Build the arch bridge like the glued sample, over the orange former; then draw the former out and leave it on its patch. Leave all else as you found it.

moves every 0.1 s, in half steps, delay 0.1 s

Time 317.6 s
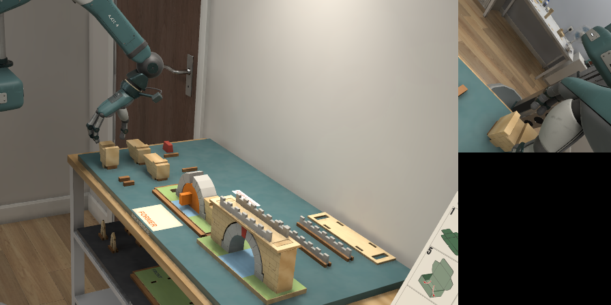C520 R429649687493599513413500450061t515509624i521585625m504585625e394535677

R499544504
R498532502
R498524500
R498518500t500505500i500495500m500495500
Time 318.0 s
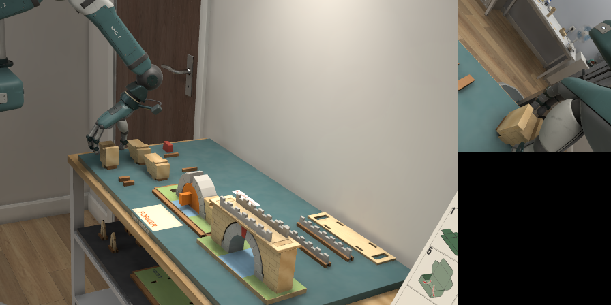C520 R428658688492599513414500449061t515509624i521585625m504585625e397541678

hold
Ri500495500
Rt500504500i500495500m500495500
R500500500t500504500i500495500m500495500
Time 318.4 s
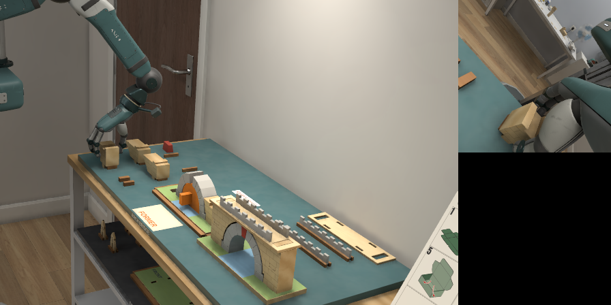C520 R428659688493599513414500449052t515513624i521580625m505580625e397542679

Rt500504500i501495500m500495500
Rt500504500i501495500m500495500
Rt500504500i500495500m500495500
Rt500504500i500495500m500495500
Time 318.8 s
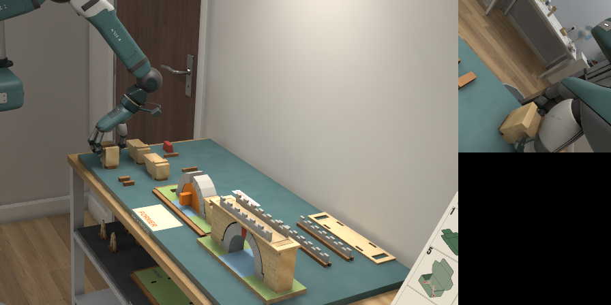C520 R428660688493599513414500449041t516518624i521574625m505574625e397543679

Rt500504500i500495500m500495500
Rt500501500i500499500m499500500
Rt500506499i500497499m500499499
Rt500511498i500495499m500498499
Rt501514497i499492498m500496499
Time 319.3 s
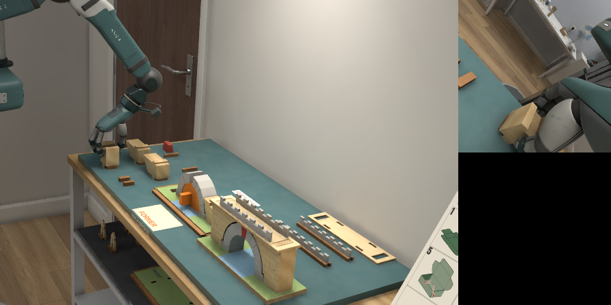C520 R428660688493599513414500449038t516519625i521571625m504571625e397542679

hold
Rt501513498i499491498m500494499
R500496500
R500484500502498500500
